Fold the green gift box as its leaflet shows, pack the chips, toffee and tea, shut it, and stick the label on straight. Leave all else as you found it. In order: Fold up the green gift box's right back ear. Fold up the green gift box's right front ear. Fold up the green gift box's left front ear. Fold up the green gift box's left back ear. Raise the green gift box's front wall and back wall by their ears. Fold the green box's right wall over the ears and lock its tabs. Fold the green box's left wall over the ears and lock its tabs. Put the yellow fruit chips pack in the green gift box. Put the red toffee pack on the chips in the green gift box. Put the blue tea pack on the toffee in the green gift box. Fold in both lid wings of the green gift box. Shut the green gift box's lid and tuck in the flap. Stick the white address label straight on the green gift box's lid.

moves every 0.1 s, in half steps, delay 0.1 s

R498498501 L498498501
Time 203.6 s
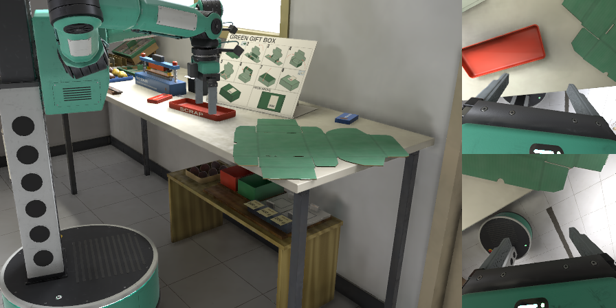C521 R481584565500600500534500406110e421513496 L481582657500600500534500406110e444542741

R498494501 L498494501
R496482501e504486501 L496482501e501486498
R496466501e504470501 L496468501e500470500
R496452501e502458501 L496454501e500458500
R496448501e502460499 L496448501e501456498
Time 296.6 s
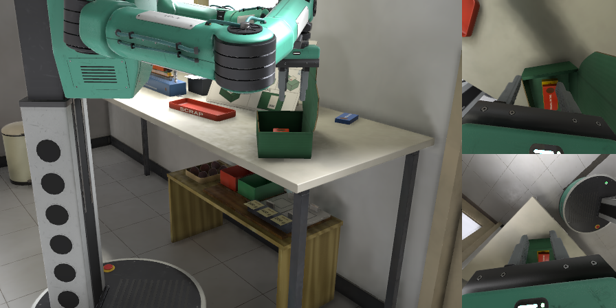C521 R536570534500600500400500494040e504532449 L533586632500600500592500460065e486539712

L521492602502522500503
L546492589502520500500
L571494571502518499500
L592496547502514499500
L601496526503510497503e549500467
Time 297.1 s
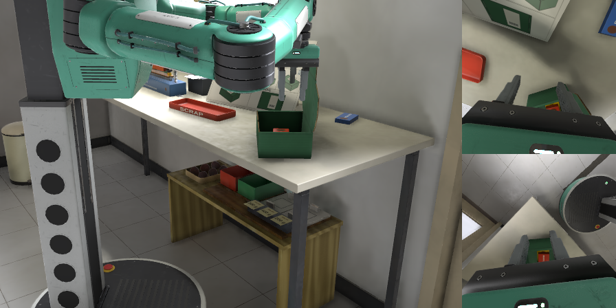C521 R536570534500600500400500494040e504532449 L548585653500600501583500445068e480537717

L606498513505508497500e562498455
L607500509505506495500e566496450
L607508507505504495500
L605518507508504494503
L601534506510502492500
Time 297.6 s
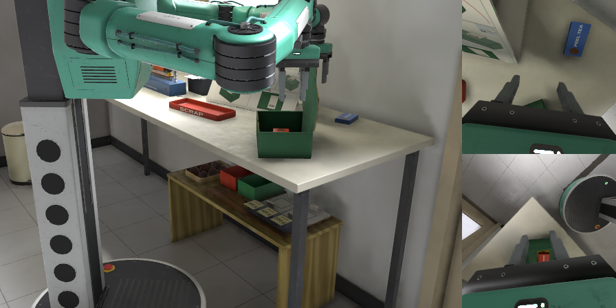C521 R537570534500600500400500494040e504532449 L576587657503600505580500440074e495537704

L599544506513500491500
L593550506513500489500
L585552504513500489503
L565546503511500490500e541510442
L547532501508500492500
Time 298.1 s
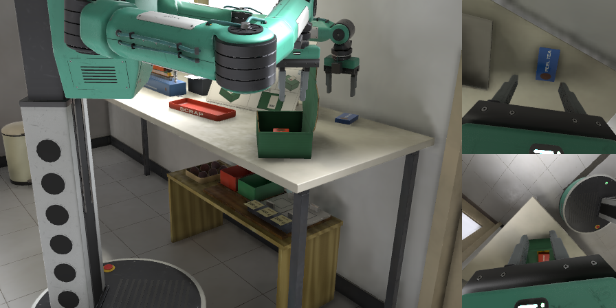C521 R537570534500600500400500494040e504532449 L599600659510598515580501440077e507540689

L525514500
hold
hold
hold
hold
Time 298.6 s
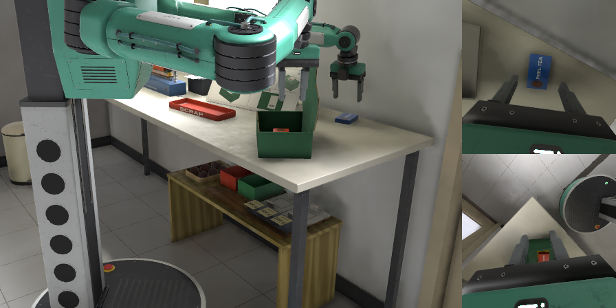C521 R537570534500600500400500494040e504532449 L602602659512598517580500440077e509541686

hold
L499498498
L499498496
hold
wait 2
L499516504500498500497
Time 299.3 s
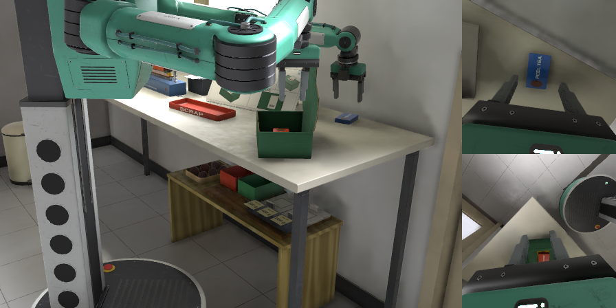C521 R537570534500600500400500494040e504532449 L602602659512598517580500440077e509541686

L501536506500496500500
L502550509500494500497
L502550507500494498500
L499546504500496498497
L498536501
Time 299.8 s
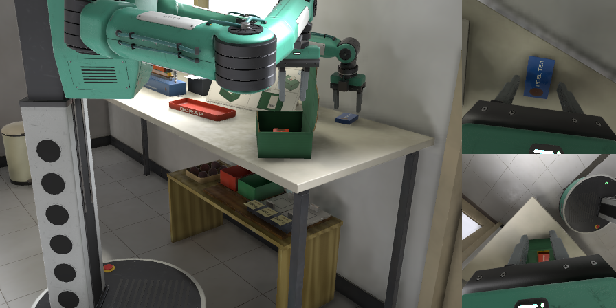C521 R537570534500600500400500494040e504532449 L603614661512598517583500444068e509547683

L498532500
L498528500500500500497
L498518500
L498506500500500500497
hold
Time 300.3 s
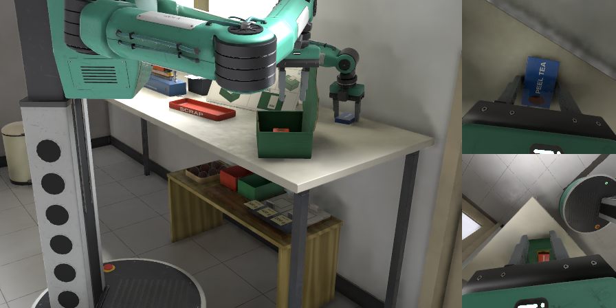C521 R537570534500600500400500494040e504532449 L603621661512598517583500444062e509550682

L498496500500500500497
hold
L498496500500500500497
hold
L498498500500500500497
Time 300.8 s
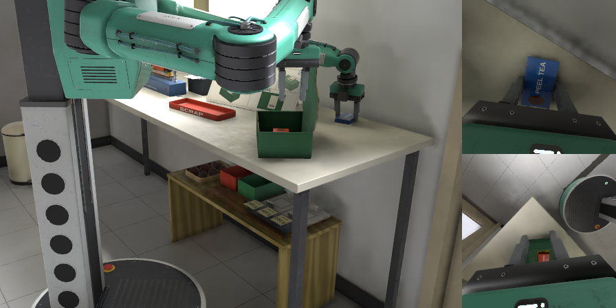C521 R537570534500600500400500494040e504532449 L603621661512598517583500444056e510550681

hold
L496498499500500500497
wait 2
L498498500
hold
L498492500
L498470500
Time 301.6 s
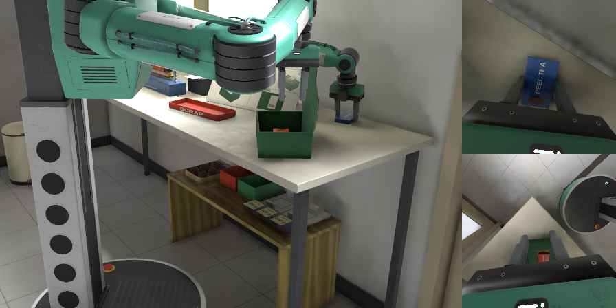C521 R537570534500600500400500494040e504532449 L603621661511598517583500444054e510550681

L496440499e504470507
L490412498e500458518
L478398497498502501500e493456527
L452402495495502505500
L428412493490502508500
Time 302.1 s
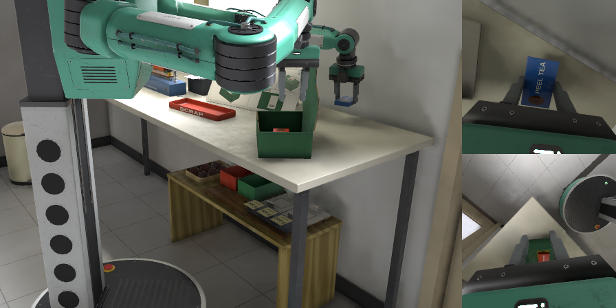C521 R537570534500600500400500494040e504532449 L599600660511598515582500443054e507540689

L410428491487504509500
L400440488487504509500
L394452489490502508500e449484560
L389462490492500508500
L385476491494500507500
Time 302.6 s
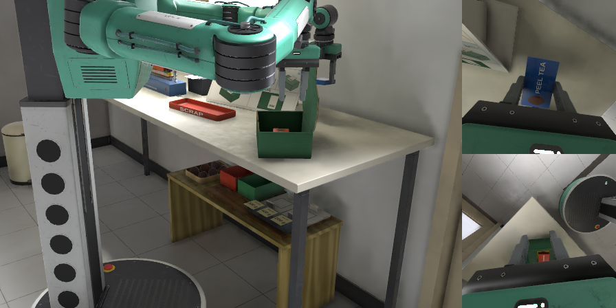C521 R536570534500600500400500494040e504532449 L573585658505600506581500441054e493535707

L385488491495498505500
L385498491
L386500487498496501500
L389502473500492502500e456496528
L400504455502486500500e476500515
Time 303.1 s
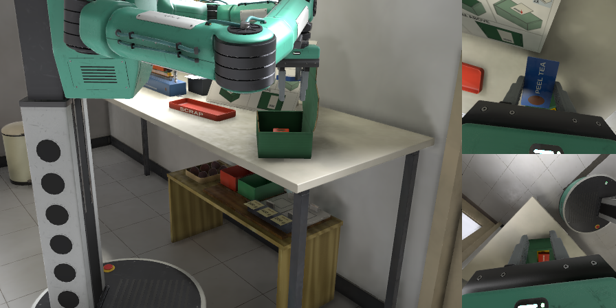C521 R536570534500600500400500494040e504532449 L544583655503600504583500444054e477535719

L425508426504482499500e517506488
L453510404506478499500
L479510392508476500500
L494512388509474498500
L501512387507474498500
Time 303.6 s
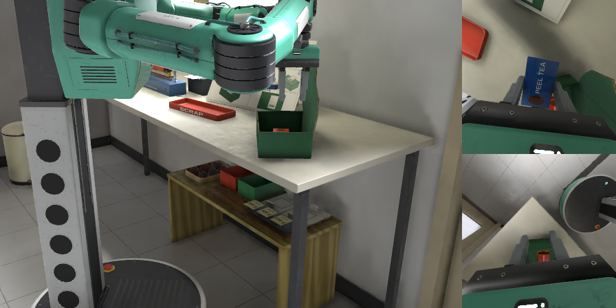C521 R537570534500600500400500494040e504532449 L533586631503599511592501462054e491539708

L501510387507476498500
L501508387507476498500e586496399
L502512389507474496500e578484398
L505520396507476496500e566496397
L506538409507480498500
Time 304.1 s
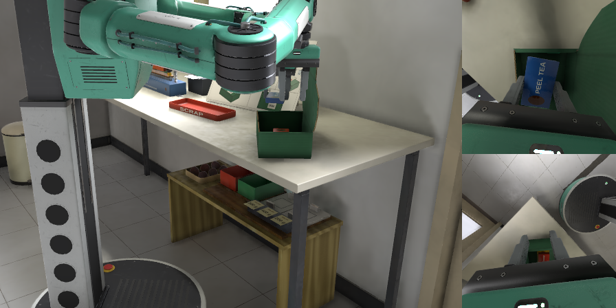C521 R537570534500600500400500494040e504532449 L534590602502598519599501484054e512540682

L514562444504486499500
L518578476
L513570497
L506554501
L501542502
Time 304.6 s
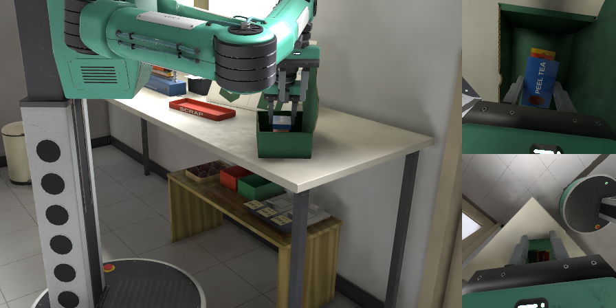C521 R537570534500600500400500494040e504532449 L538607594501598521599501490054e514549672

L500534500500500498513e496514499
L498520501e500502498
L498506501
hold
hold
hold
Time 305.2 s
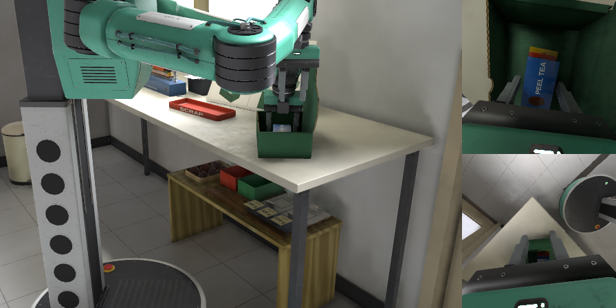C521 R537570534500600500400500494040e504532449 L538612594502598521599500490067e514551672

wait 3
L500498502
hold
hold
L498494501
L498472501498500500500
L495446503496500499500
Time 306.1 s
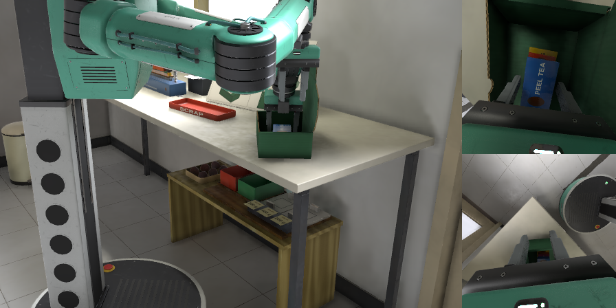C521 R537570534500600500400500494040e504532449 L538611594502598521599500490067e514550673

L489420510485504501500
L481408520474508504500
L480412532472516506500
L482430539478526505497
L490456541487534503500e470474555
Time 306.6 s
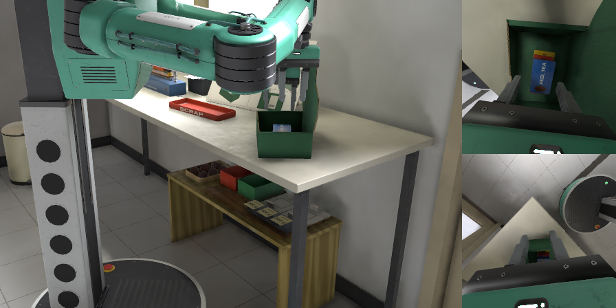C521 R536570534500600500400500494040e504532449 L535591599501600504598500481066e508543687

L496476542496536501500
L498484543500538500500
L498486543502540500497
L498486543502538500500
L498486543500538500500
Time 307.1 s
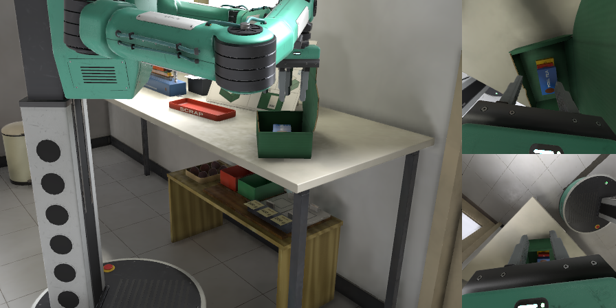C521 R537570534500600500400500494040e504532449 L534585610500600500586500449061e501538698

L497486545500540500500
L497486545500540500496
L498486543500538500500
L498486541502538500500
L498484543502538500500
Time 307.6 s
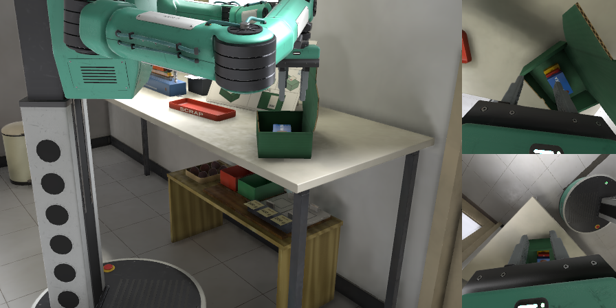C521 R536570534500600500400500494040e504532449 L534581622500600500563500422057e493536706

L498484543500538500497
L500486543500540500500
L500486543500540500500
L498486543500538500500e472484524
L498486543502538500497
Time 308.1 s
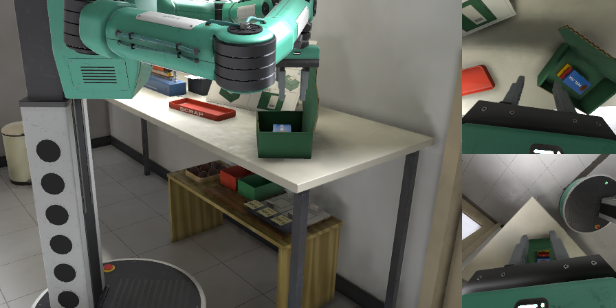C521 R537570534500600500400500494040e504532449 L534578633500600500531500405054e485533713

L498486541502538500500
L499486539500536500500
L498486533500530500500
L497490522500522500500
L497494512500512500500
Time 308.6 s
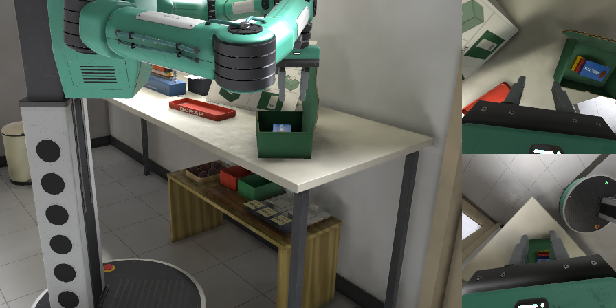C521 R536570534500600500400500494040e504532449 L534575643500600500500500400051e479531718

hold
hold
hold
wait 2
L497498495
hold
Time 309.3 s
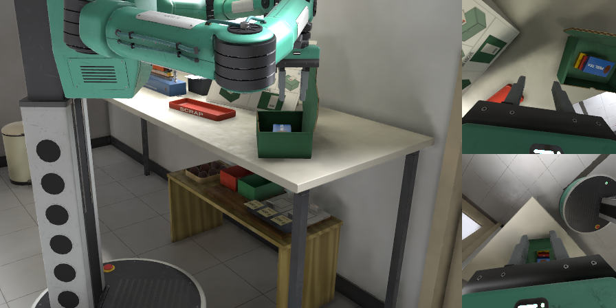C521 R537570534500600500400500494040e504532449 L534575644500600500497500400051e478531718

hold
hold
B496499503
B486496511
B472491523
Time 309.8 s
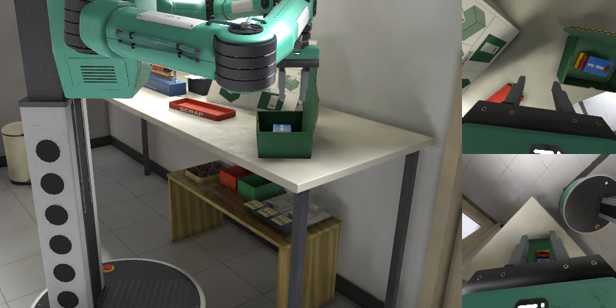C521 R536571535500600500400500492040e503532449 L532575645499600500498500400051e474531718

B458486534
B449482542
B445481545
B447482544
B454484539
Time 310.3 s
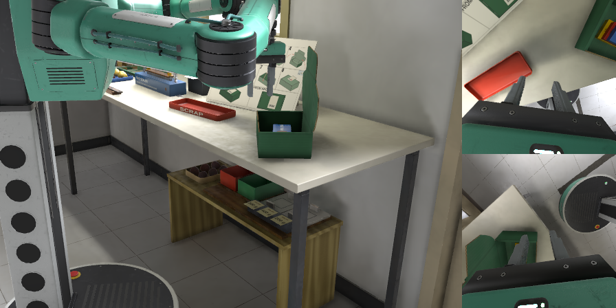C521 R512570545501600500403501478040e495532455 L493574653500600500513500401051e427530717

B465488530
B479493518
hold
hold
hold
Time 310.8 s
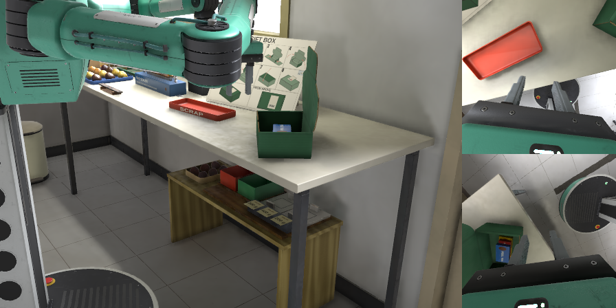C521 R505570548500600500404500472040e492532458 L479575655500600500519500402051e409531715

hold
hold
hold
hold
hold
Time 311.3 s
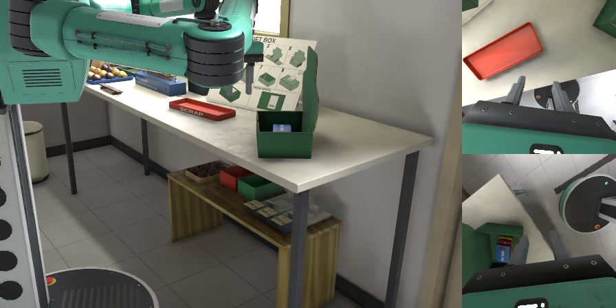C521 R505570548500600500404500472040e491532457 L479574655500600500519500402051e408531715

hold
hold
R521496502500504500504 L512496495498508499493
R550494507502510501500 L527494491499518497500
R579492512503514499500 L545494486497528496500
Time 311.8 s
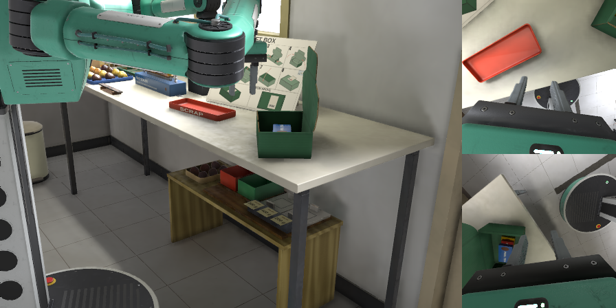C521 R510570549500600500403500475044e492532459 L482574654501600499513499401044e411531714

R598490514503516499500 L554494484497534496500
R606486516503518499500 L558492482497538496500
R607486517503518499500 L558492482498540495500
R606486516503518499500 L557492483496538494500
R606488516504518497500 L557492483496538494500
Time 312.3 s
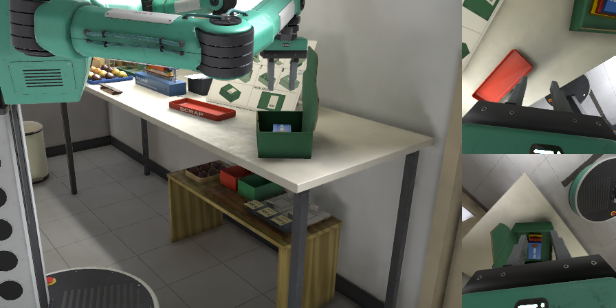C521 R537567553499600503400499491044e496529470 L497573650503600495479496402044e422532709

R602488514504518497500 L558492482496538494500
R594494513503516499500 L558492482496538494500
R562520510503512499500 L558492482497538496500e545494471
R526546506 L556492481497538496500
R506554501 L556490481496538494500
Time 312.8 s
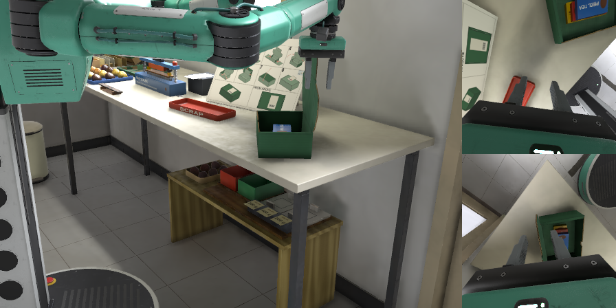C521 R557570557499600505400499503044e499529482 L513572645504599490446494416044e434531702

R500546500501500498460 L556490481496538494500
R498528499501500498460 L555492483498538495500
R498510499501500498469 L557492483498538495500
L557492483496538494500
L556492481495538496500
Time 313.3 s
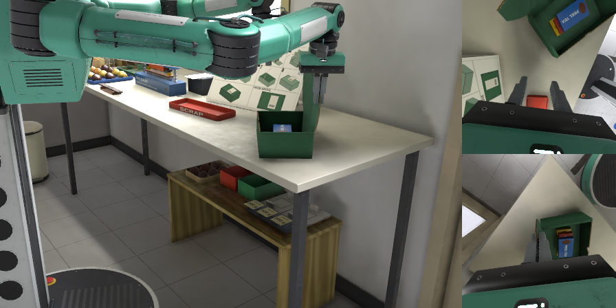C521 R557577557500600506400500503002e499533482 L529570641504599485420495440044e445531692

L556492481495538496500
L556492481498538495500
L555492483498536495500
L557492483496538494500
L557492483496538494500
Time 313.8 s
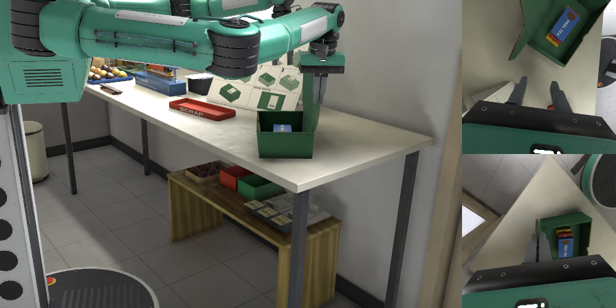C521 R557577557500600506400500503002e499533482 L544568636502598480404496472044e456529679

L555492483496538494500
L554492482498536495500
L548498483498534495500
L533520483498522495500
L514544485499510497500e515510465
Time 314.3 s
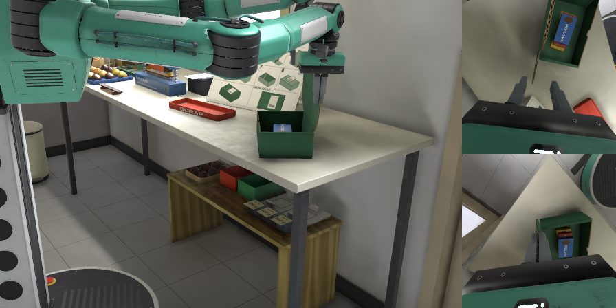C521 R557577557500600506400500503002e499533482 L558569632499597477400499501044e466526662

R497500501498500499500 L502554487501504498500
L498548490501502498460
L497528492500500500460
L497508496500500500467
L496500498
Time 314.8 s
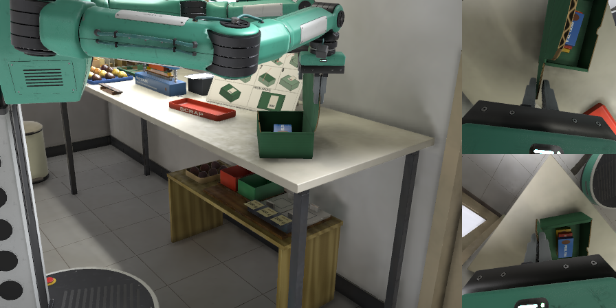C521 R557577557500600506400500503002e499533482 L558579630499597478400500503002e467530660

hold
hold
R496500500500510500500 L494500499500490500500
R491500500500520500500 L489500499500480500500
R488500501500530500500 L486500497500472500500
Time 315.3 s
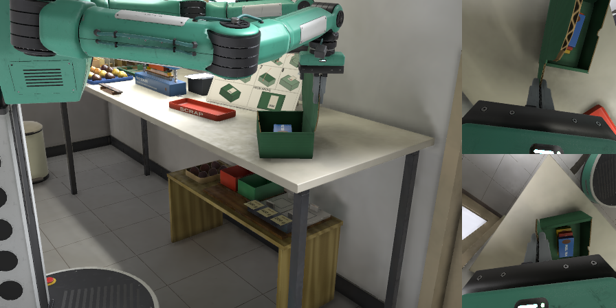C521 R557577557501600505400500509002e499533481 L558579630501597478400500496002e466531663

R486500502500536500500 L484500497500466500500
R485500504499538502500 L484500497500462500500
R485500504499538502500 L484500497500460500500
R487500505499540502500 L485500495500460500500
R486500506499540502500 L486500493500460500500
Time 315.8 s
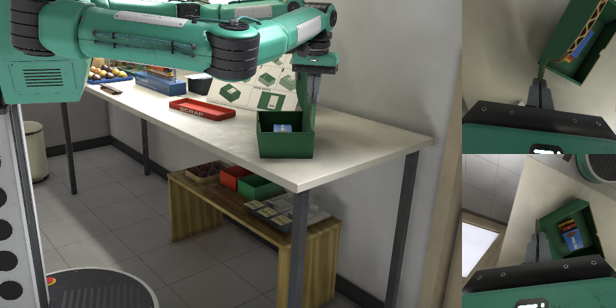C521 R553577558503600505409500542002e498534480 L554579629509597479407500464002e461534671

R486500506499540502500 L486500493500460500500e489498517
R486500506499540502500 L487500491500462500500e491500513
R487500509499540502500 L487500491500462500500e493504510
R488500510499540502500 L487500489499460502500
R488500510499540502500 L487500489499460502500
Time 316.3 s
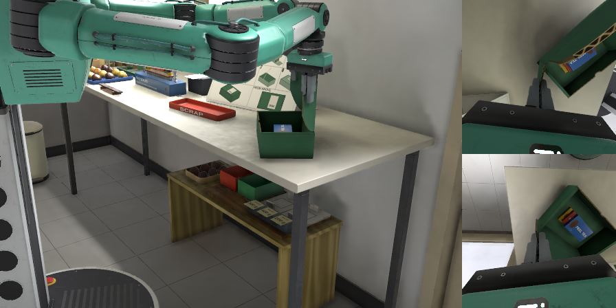C521 R550577560505600504430500571002e498534480 L551579627515597484426500433002e458534676

R490500511499540502500 L488500488500462500500
R490500511499540502500 L490500488500462500500
R490500511499540502500 L490500488500462500500
R491500513499540502500 L490500488498460499500
R491500513500540500500 L491500487498460499500
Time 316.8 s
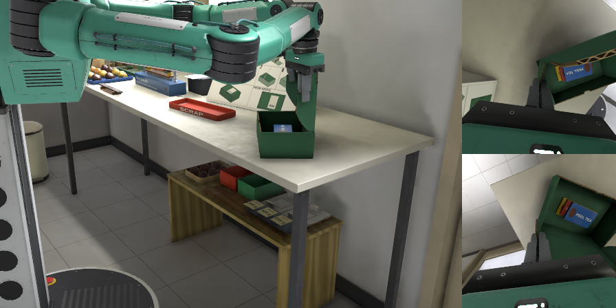C521 R548577563506600502459501591002e499535482 L549579624520597490454500411002e457535677

R492500512500538500500 L491502487499462497500e504498495
R492500512500538500500 L491502487499462497500
R489502513502538496500 L489504486498462495500
R485504513502538492500 L486506487496464489500
R482506514502536487500 L484508488496464485500
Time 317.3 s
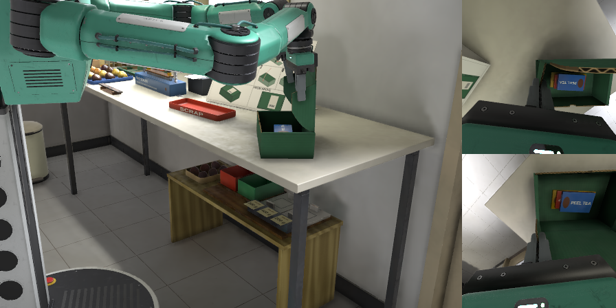C521 R546578566512599500493501600002e499536484 L546579621528596497487501401002e456535678

R480508513503532484500 L481510489495466482500
R478512509504526478500 L479514492494474475500
R474516507503518470500 L476518495495482469500
R471518506502512468500 L472522498495488464500
R471520504501508467500 L473524500495492464500
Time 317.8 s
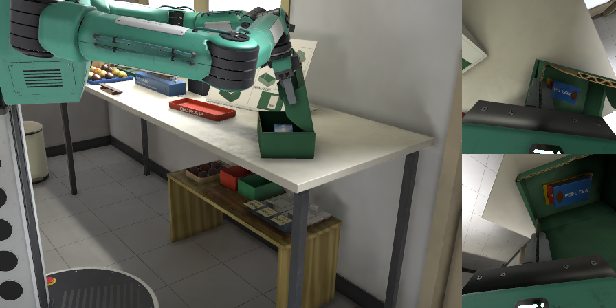C521 R541581569536593499514496599002e498539480 L541583619551586502508497400002e449541686

R472524502500504464500 L473528500496496462500e456538534
R475526501498500463500 L475530501498500463500e456540530
R477526498497498465500 L477530502500502464500e459540524
R481526497496496467500 L481530502501504467500
R484522497495496473500 L485526504502504472500
